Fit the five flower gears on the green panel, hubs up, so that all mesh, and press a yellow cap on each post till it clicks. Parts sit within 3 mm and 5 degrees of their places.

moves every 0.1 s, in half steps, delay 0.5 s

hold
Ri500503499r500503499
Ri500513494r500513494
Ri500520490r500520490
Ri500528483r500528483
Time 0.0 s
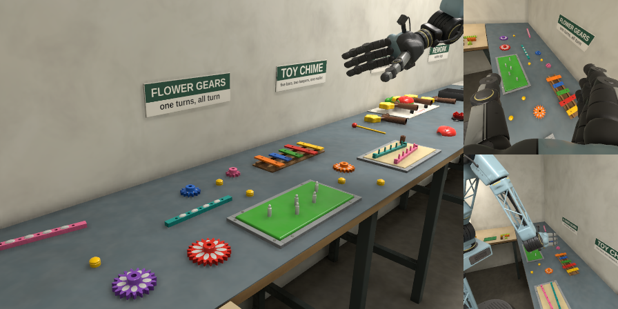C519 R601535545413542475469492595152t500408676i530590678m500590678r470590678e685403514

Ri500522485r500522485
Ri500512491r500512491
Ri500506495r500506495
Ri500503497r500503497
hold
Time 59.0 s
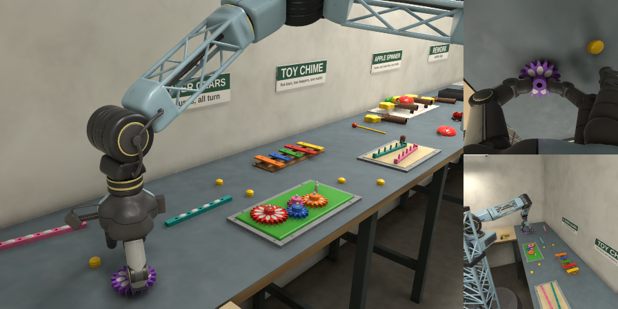C519 R456609403499600503462497592023t500474658i530613666m500520660r470613666e535484464

R584496573504492525500e566432547
R585496575506494520500t500502499i500499500e564448547
R588496580508494511500e563460550
R588498580509492504500
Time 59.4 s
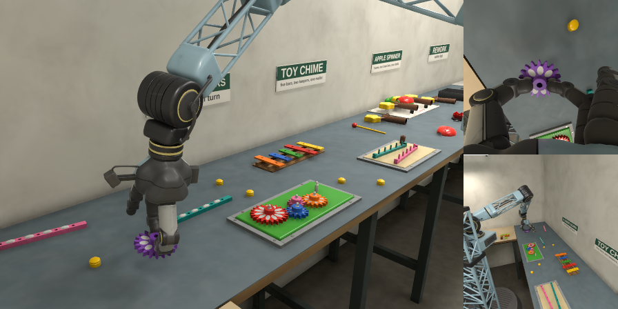C519 R468598414482598503459489591023t500474658i530611668m500520660r470611667e547465475

R587498583509492500500
R586500581509494495500e561466538
R587498583509494495500
R587498583509494495500
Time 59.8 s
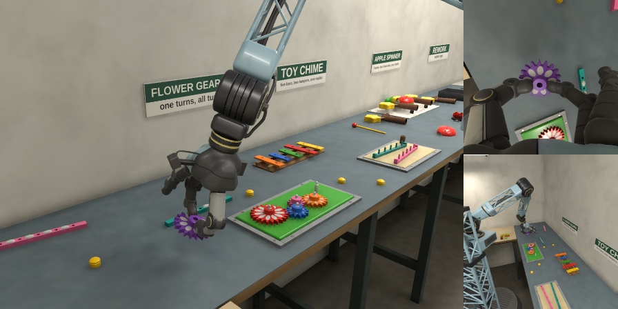C519 R485597429465594505457479588023t500474658i530611667m500520660r470611667e560450485

R587498583511492494500e563468528
R586498581510492493500
R586498581510494493500
R587498583511494494500e564472522
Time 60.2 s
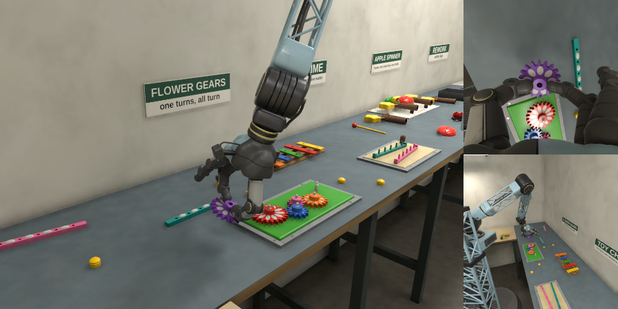C519 R502597445465593509453474584023t500474658i530610668m500520660r470611667e573443494

R586500581509494491500
R587504583501494481500
R580504577496494475500
R567502566494494476500e503448451
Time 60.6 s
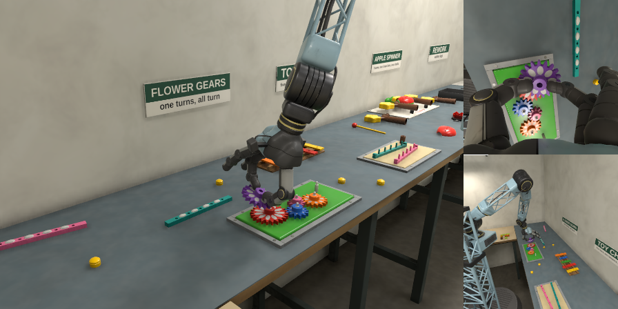C519 R520596462467594513447470580023t500474658i530610668m500520660r470611667e586437501

R555504557493494479500
R550504551494496480500
R542502545493496483500e484478461
R538502541494496485500e512494501
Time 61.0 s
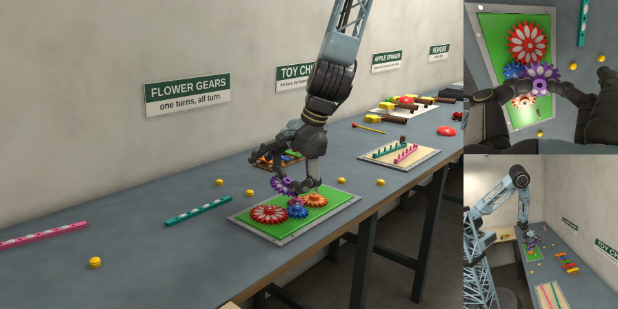C519 R538597479474596515441473576023t500474658i530610667m500520660r470611667e598430503

R538504541493496488500
R539506538493496488500
R535510531493496490500
R527512524494498492500
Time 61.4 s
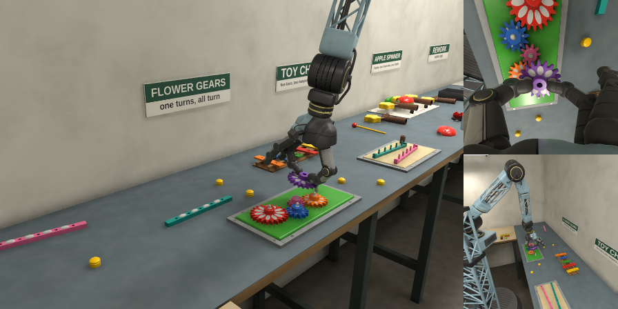C519 R549598490487599510435484575023t500474658i530610667m500520660r470611667e597421494

R515510515
hold
hold
hold
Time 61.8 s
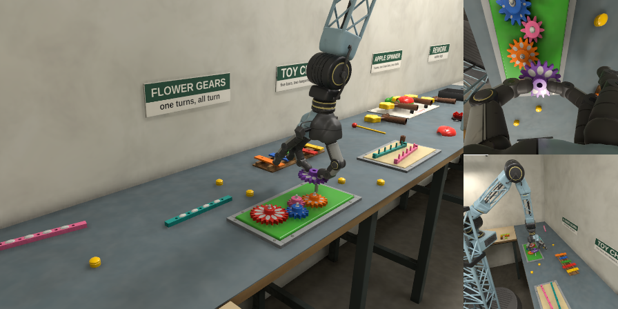C519 R557599498495600505432494573023t500474658i530610667m500520660r470611667e603422498

R500500500
R500502500500498500500
R498504501
R499508503
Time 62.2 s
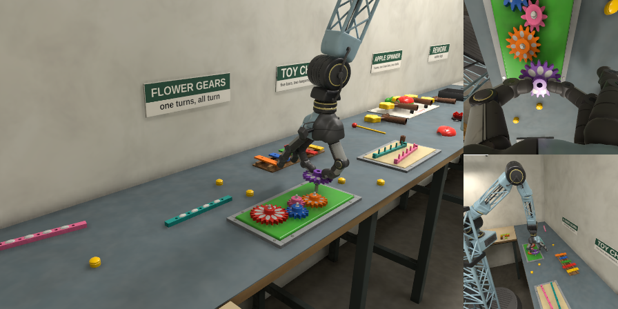C519 R560600500498600502432497573023t500474658i530610667m500520660r470611667e608425504

R499510503
R500512500
R500512500
R500512500
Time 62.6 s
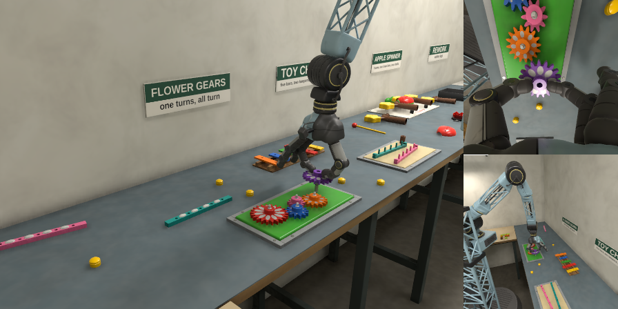C519 R560600500498600502431497573023t500474658i530610667m500520660r470611667e608425504

R500512500
R500512500
R500512500
R500512500
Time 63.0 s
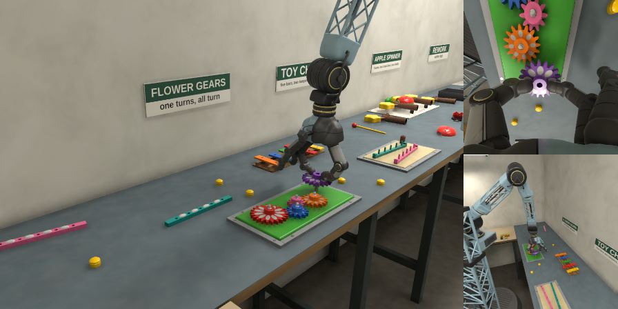C519 R560603500498600502431497573023t500474658i530610667m500520660r470611667e607427505

R502512499
R502512499
R500512500
R499512498
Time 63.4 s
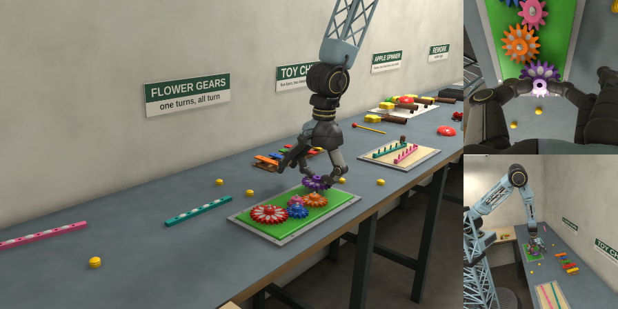C519 R560605501498600502431497573023t500474658i530610667m500520660r470611667e604429505

R499512498
R500510500
R500510500
hold
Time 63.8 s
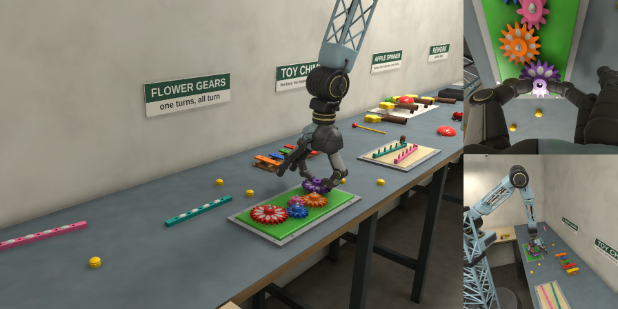C519 R560608501498600502431497573023t500474658i530610667m500520660r470611667e603430505

hold
hold
Rm500498500
R500498500t500501500m500499500
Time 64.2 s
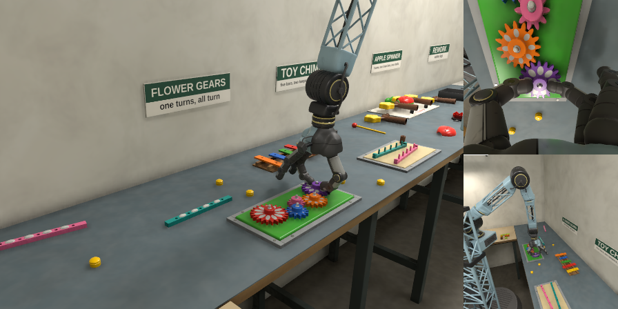C519 R560610501498600502431497573023t500474658i530610667m500520660r470611667e600432506

R500496500t500499500m500501500
R500496500
R500496500t500498500m500501499
R500492500t500498500m500501500
R502470499t500495500m500504500
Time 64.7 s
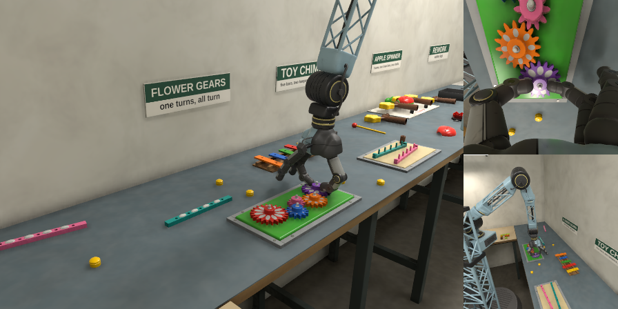C519 R560611501498600502431497573023t500475657i530610667m500520660r470611667e600432506

R503448501500502500500t500497500i500505497m500505500r500505497
R508446507501516502500i500509494m500505500r500509493
R516462514501532502500t500501501i500511492m500501500r500510492e523464479
R518480517501540502500i500508494r500508493
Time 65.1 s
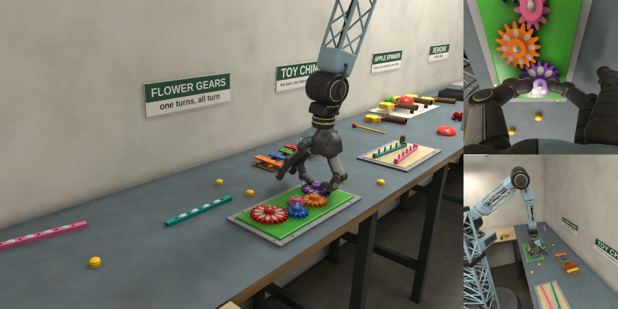C519 R560610501498600502431497573025t500474658i530610667m500522660r470611667e601432506

R519490519501542502500t500501500i500506495r500505496
R521496518501542502500t500501500i500504497r500503498
R521498518501542502500r500502499
R521500518501542502500r500501499
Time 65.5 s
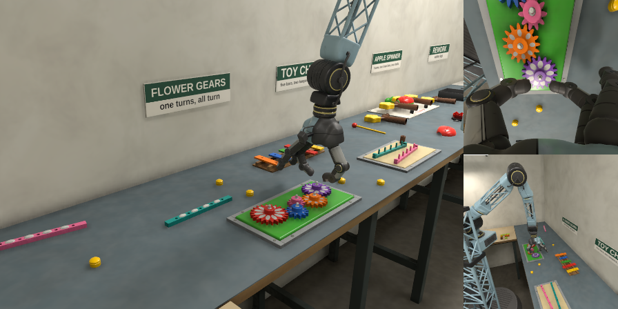C519 R560602501498600503434496575033t500470657i530614665m500526660r470615665e607426504

R521500518501540502500
R521500518501540502500
R519498519501542502500
R519498519501542502500
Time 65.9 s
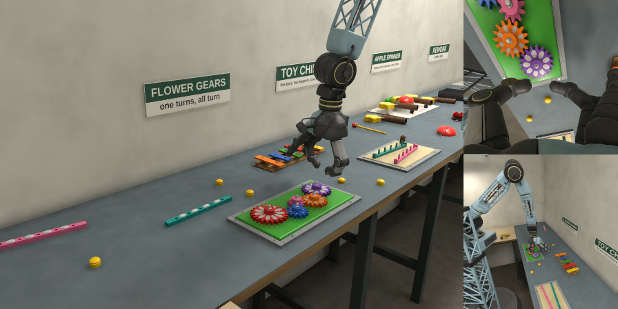C519 R564599505497600504458495591032t500471658i530623658m500526660r470623658e608422500

R519500519501540502500e483492482
R521500518501540502500e489494488
R518500517500542500500e502498499
R520500521498542501500e514500509
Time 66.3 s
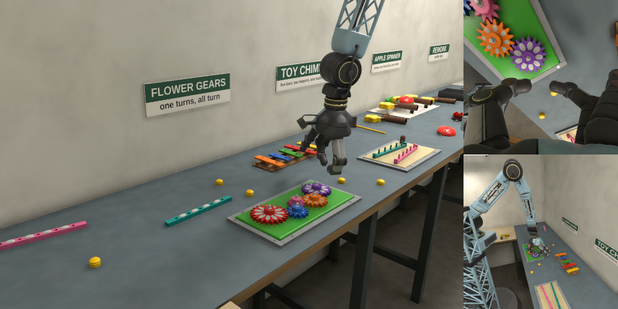C519 R569599509497600506489494599031t500472658i530624657m500526660r470624657e606420498

R520502521497540499500
R521502518497540499500
R521502518497542499500
R519504519497542499500
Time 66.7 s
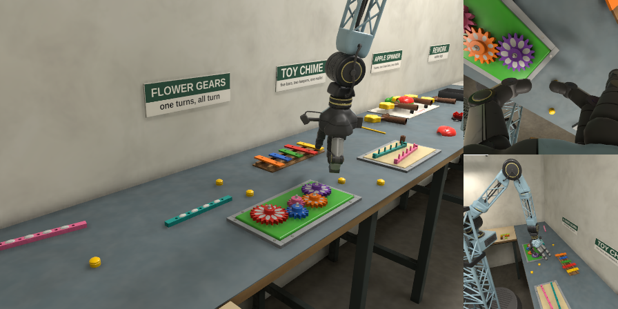C519 R572599512498600506515494599031t500472658i530624657m500526660r470624657e605419496

R519506519497540499500
R519508519499540498500
R521512518499540498500
R518522517499542498500
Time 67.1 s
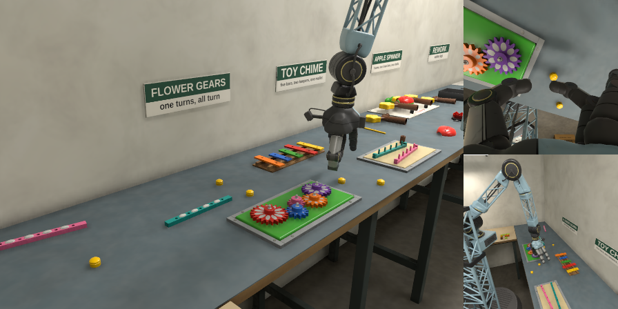C519 R576599516500600505542495590031t500472658i530624657m500526660r470624657e608420498

R519532519497540499500
R514542513500526500500
R508546507500512500500e462534514
R500532500
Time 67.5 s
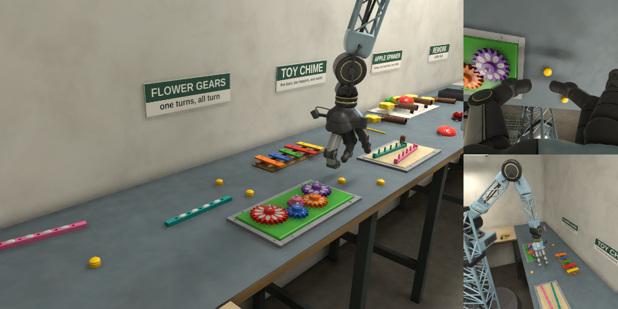C519 R580600520501600503567496574031t500472658i530624657m500526660r470624657e611421501

hold
hold
R502498499
hold
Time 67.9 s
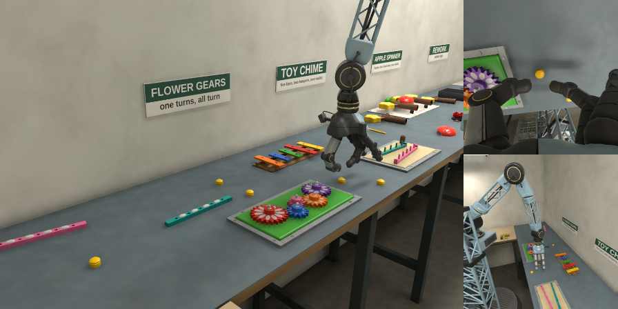C519 R584606524503600502584497555031t500472658i530624657m500526660r470624657e609426505

R500504500
R498508496
R497518495
R501530497
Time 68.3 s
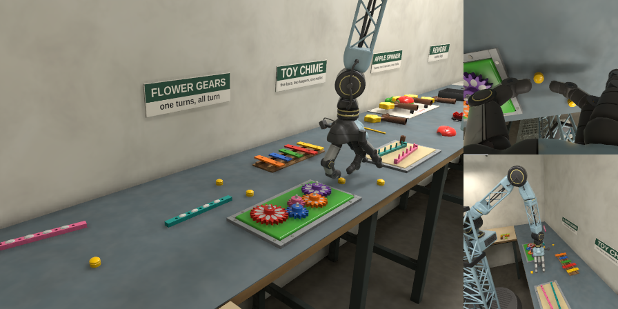C519 R584610524503600502584497554031t500472658i530624657m500526660r470624657e605429505

R500532500t500503500m500496500
R500522500t500505500m500495500
Rm500495500
R502502499t500504500m500495500
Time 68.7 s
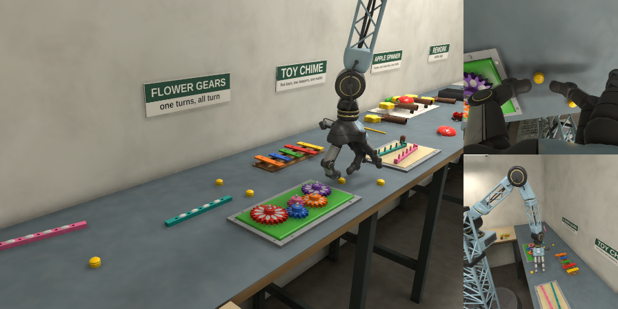C519 R584611523503600502584497554031t500472658i530624657m500526660r470624657e604429506

Rt500503500m500495500
Rt500503500m500495500
Rt500499500m500498500
Rt500500499i500499501m500498498r500499501
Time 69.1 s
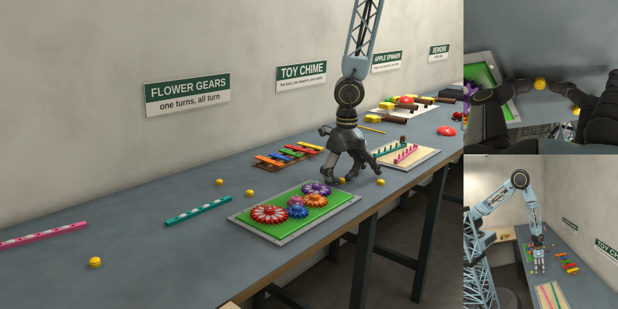C519 R584617523503600502584497554026t500474658i530624657m500523660r470624657e600434507

Rt500502499i500494505m500495497r500497503
R500502500t500504498i500493506m500493496r500493506
Ri500492506m500494497r500492506
R500496500t500507498i500492506m500491497r500492506
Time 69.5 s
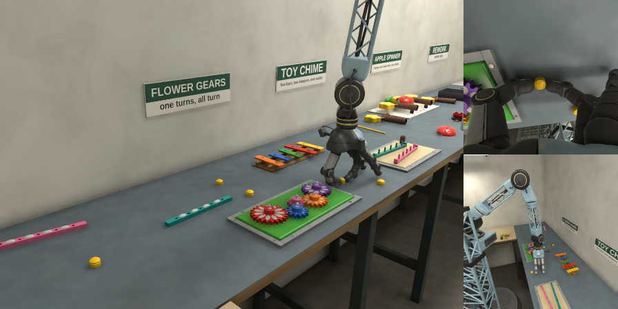C519 R584617523503600502584497554018t500477658i530624657m500518661r470624657e600434507

R500474500t500511496i500492506m500485493r500492506
R499448498500498500500t500512495i500492505m500483491r500492505
R494426492500490500500t500508497i500492505m500488494r500492505
R485422485501478502500t500505498i500492505m500491496r500492505
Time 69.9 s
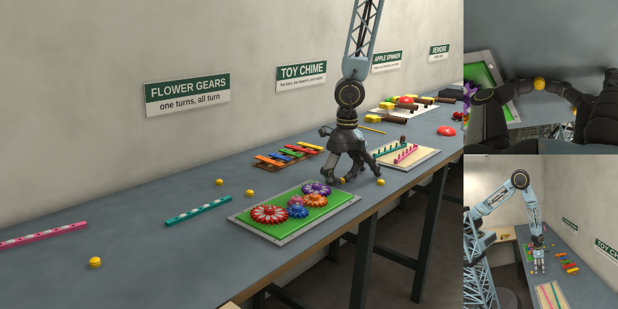C519 R584617523503600502584497554017t500476657i530619662m500516659r470620661e600434507

R478438480503468501500t500506497i500492505m500489494r500492504
R475460475503464501500t500508496i500492505m500486492r500492504e507468471
R471478475501462502500t500509495i500494503m500484491r500493504e493482479
R472486474500462500500t500511495i500497501m500482490e492488484
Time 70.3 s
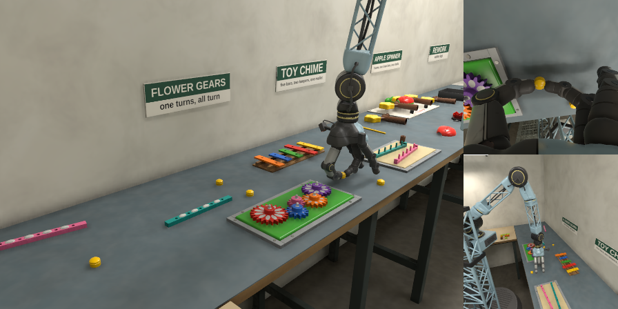C519 R584610523503600502584497555015t500478657i530609669m500516660r470610668e603430506

R473490476503462501500t500512494m500480488r500496503e490492485
R473494476503462501500i500498501r500496502e487494484
R473496476501462502500t500514493i500497501m500478487e484496486
R475498475500462500500e484498488
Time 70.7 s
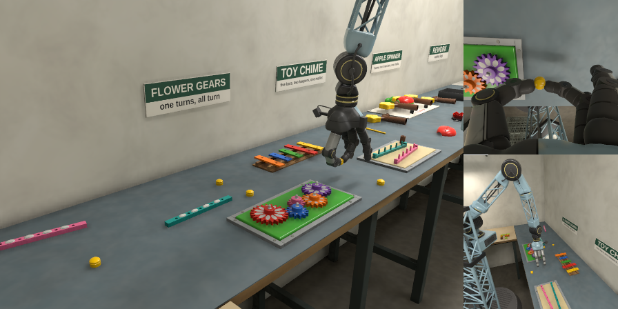C519 R579599519501600504570496571015t500478657i530600675m500516660r470600673e609420499

R475500475500462500500e491500496
R473500476499462498500e497504504
R473500476499462498500e502506508
R473500476499462498500
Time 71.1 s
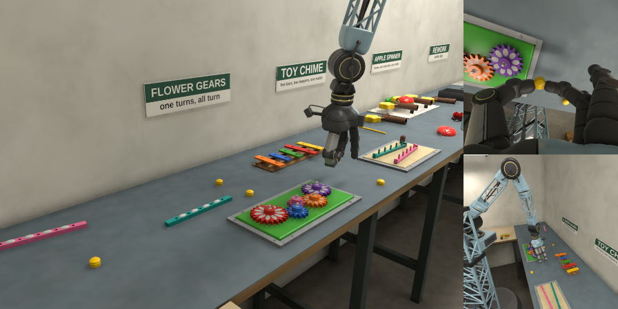C519 R574597514499600506548495587014t500478657i530597676m500516660r470596676e607418495

R473500476499462498500
R473500476498462496500
R473504476498462496500
R474510477497464499500
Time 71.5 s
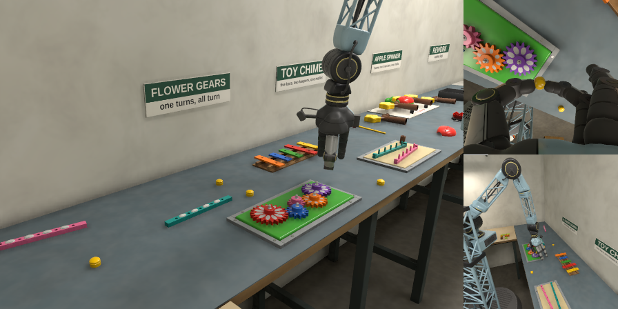C519 R569597509499600505523495597014t500479657i530594676m500516660r470594676e604418494

R481520481497472499500
R487530489497482499500
R493524495500490500500
Rt500511495i500499501m500482491r500499500
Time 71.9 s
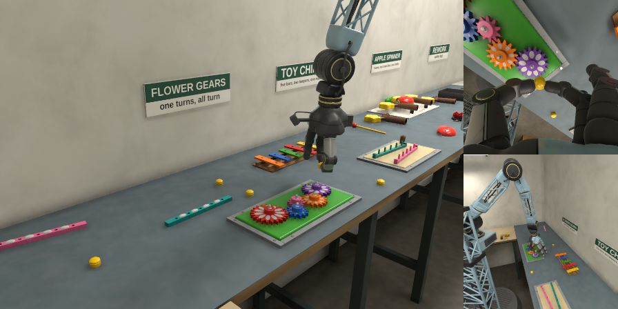C519 R563597503499600504493496600014t500479657i530594676m500516660r470594676e605420497

Rt500507497i500497501m500488495r500497501
Rt500506497i500498501m500489495r500499501
hold
R502502499i500502499r500501500
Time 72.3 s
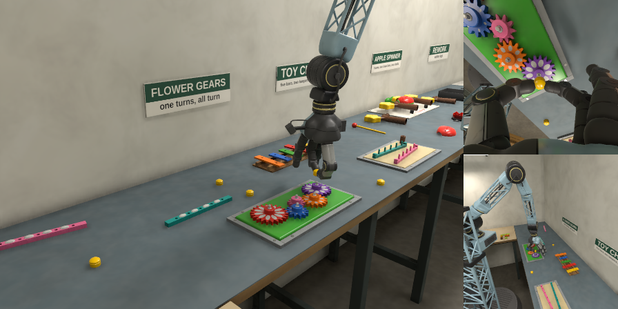C519 R560602501500600503479497598014t500479657i530594676m500516660r470594676e603423499

R504508500
R504514500
R503516501
R499514498
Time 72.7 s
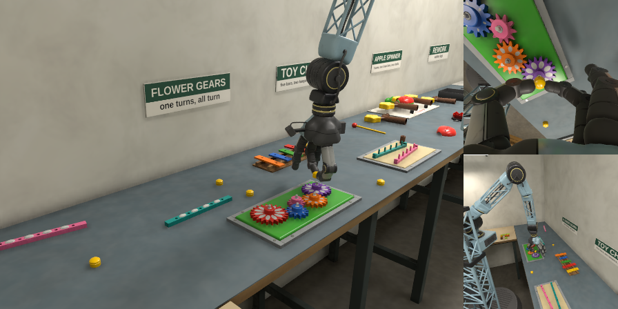C519 R560602501499600503478497598015t500478657i530592677m500516660r470593677e601424499

R500512500
R500510500e483504493
hold
hold
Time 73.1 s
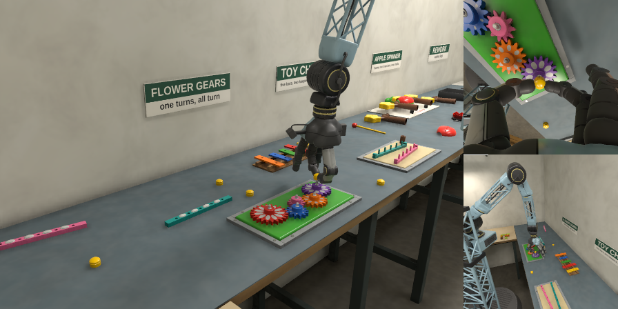C519 R560604501499600503478497598015t500478657i530594676m500516660r470593677e600425499

hold
hold
Rt500503499m500494497
R500502500t500499500m500499500
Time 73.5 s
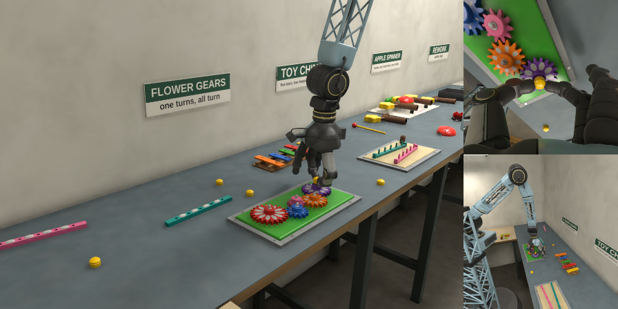C519 R560606501499600503478497598015t500478657i530594676m500516660r470593677e597427499

R502504499m500501500
hold
Rt500499499m500501499
R500498500
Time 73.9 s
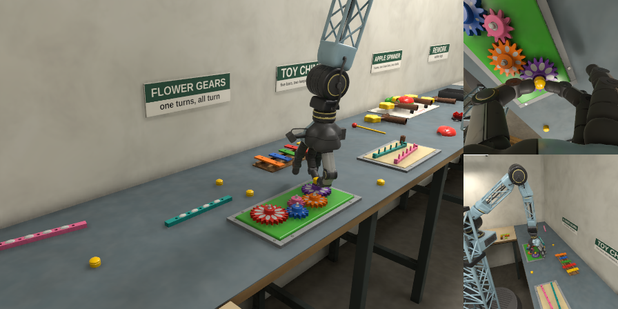C519 R560606501499600503478497598015t500478657i530594676m500516660r470593677e596427498

Rt500495500i500502499m500505500r500502499
R500494500t500495500i500515492m500508499r500516491
R500488500t500497501i500520489m500506500r500520489
R497480499t500500501i500520488m500502500r500520488
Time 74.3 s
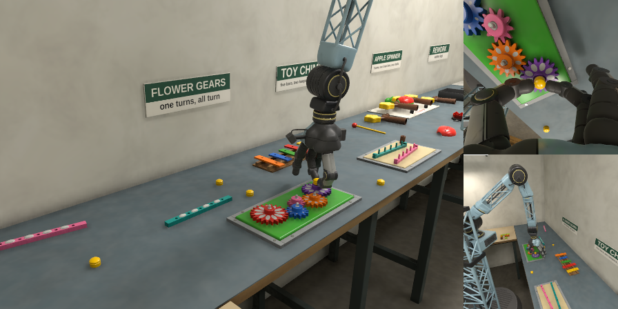C519 R561607501499600503478497598018t500477658i530594676m500518661r470593677e595427498

R497478499i500516488r500516488
R497480499i500511491r500511491
R501488502t500501500i500507494r500508494
Ri500504497
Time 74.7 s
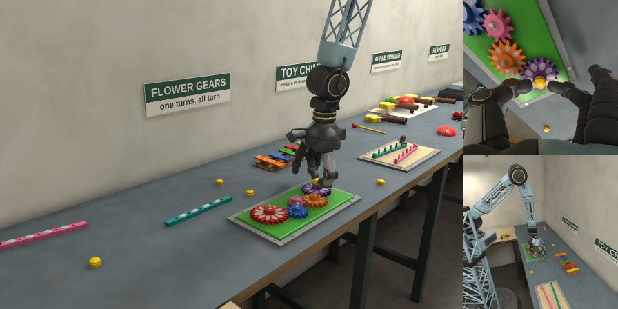C519 R560606501499600503478497598029t500472657i530606670m500524660r470606671e597426498

Rr500502498
Rt500502500m500498500
Rt500505500m500495500
Rm500495500
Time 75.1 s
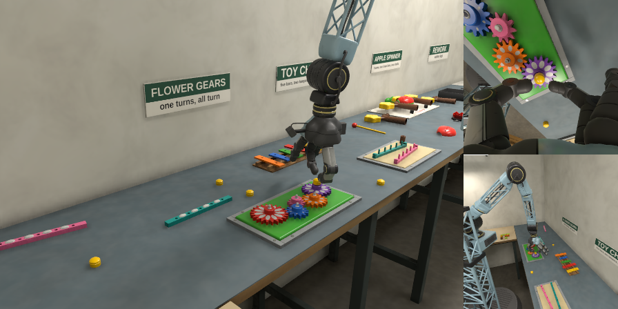C519 R560602501499600503478497598028t500473658i530621659m500524660r470621660e600424498

Rt500504500m500495500
Rt500503500m500495500
Rt500503500m500495500
Rt500503500m500495500
Rt500504500m500495500
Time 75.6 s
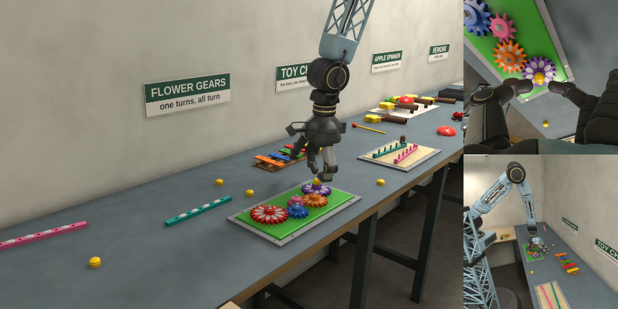C519 R560602501499600503478497598024t500475658i530624657m500522660r470624657e601424498

Rt500504500m500495500
Rt500505500m500495500
Rt500505499m500495499
Rt500505499
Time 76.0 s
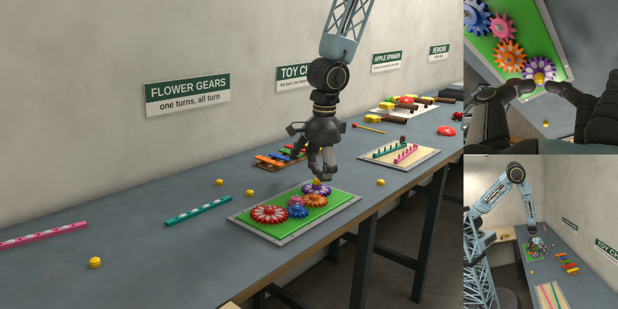C519 R560602501499600503478497598014t500479658i530624657m500516660r470624657e601424498

Rt500505499m500498500
R500504500t500505500
R500510500t500500499m500499500
R500516500t500501499i500496503m500496498r500497503
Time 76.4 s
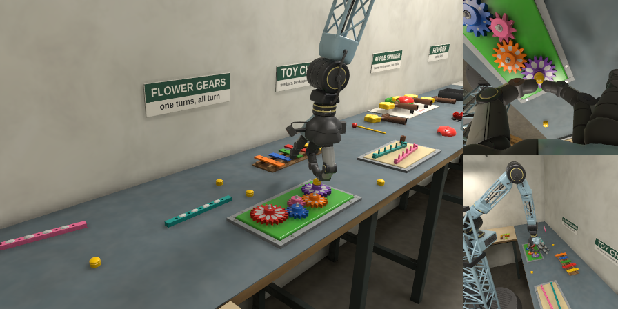C519 R560602501499600503478497598004t500483659i530624657m500510660r470624657e601424498

R499520498i500493506m500495498r500495504
R500522500t500504498i500493506m500492496r500494505
R502526499t500508496i500493505m500485492r500493506
R502524499t500512494i500492506m500479488r500493505
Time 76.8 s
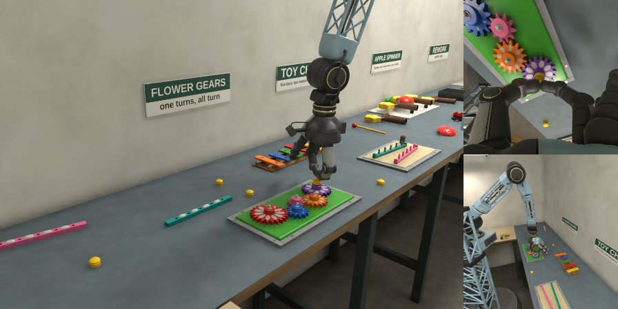C519 R560602501499600503478497598000t500488658i530624657m500508661r470624657e600424498

Ri500492506r500492506
R503520501i500492505r500492505
Ri500492505r500492505
Ri500492505r500492505
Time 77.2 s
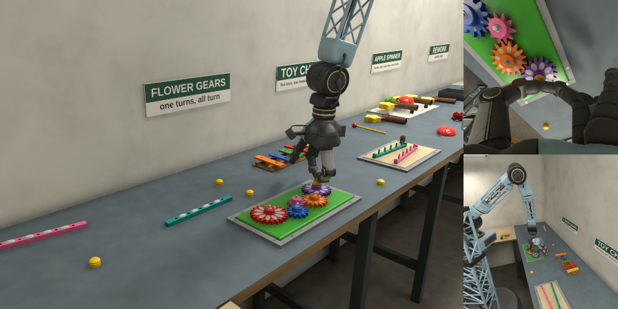C519 R560604501499600503478497598000t500489656i530619662m500507658r470620660e598426499

R503514501t500508498i500497502m500483492r500496502
R503502501t500498501i500508495m500498498r500507496
R505486502t500485504i500516489m500515503r500517488
R508466502t500481505i500516489m500521503r500518487
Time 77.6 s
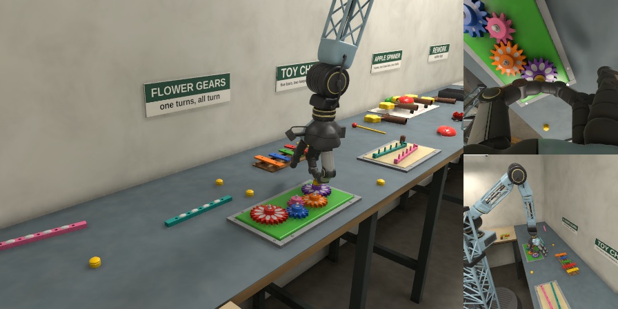C519 R560605501499600503478497598000t500490654i530610669m500507656r470611667e597426498

R514458504503502501500i500514489
R517472507504502503500
R522492507505502504500
R523500508t500498500
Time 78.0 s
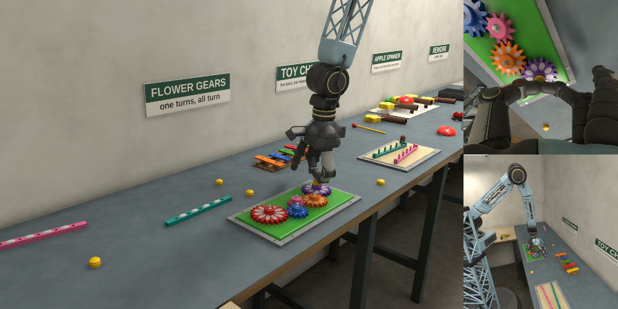C519 R560605501499600503478497598000t500489654i530605671m500506657r470606670e598426499

R522500507504502503500t500499499i500501499
R523498508504502503500e482488475
R520498508505502504500e478488471
R522498507505502504500e482490475
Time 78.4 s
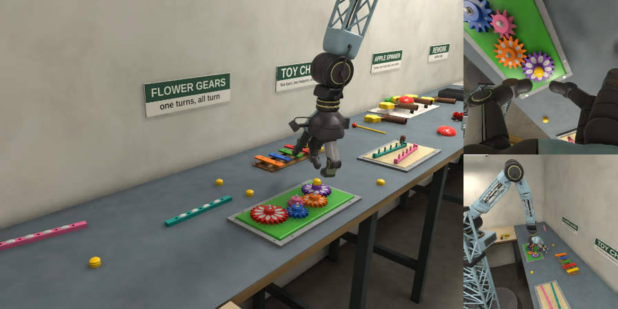C519 R562598502498600505479495598031t500472659i530623658m500526660r470624658e603421496

R526500506504502503500i500502498
R523498506504502503500e513496502
R525498509504502503500t500501500i500501498m500499500e535500522
R528500510506504503500t500503499i500500499m500495498r500497502e557504540
